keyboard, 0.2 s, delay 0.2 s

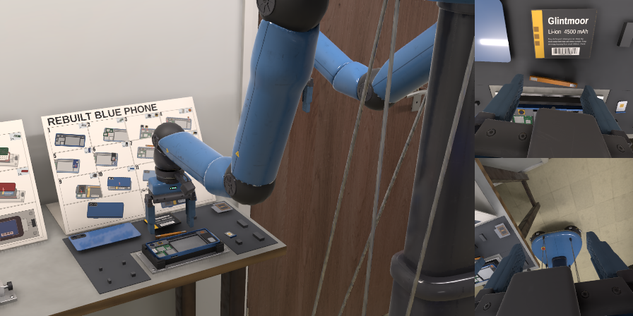R 156 510 1631, 0 100 0, 93 0 36, 94. L -141 725 1353, 1 100 0, 92 0 39, 88. Base. Camera 764, 1 37 93, 100 -3 0

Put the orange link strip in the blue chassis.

-
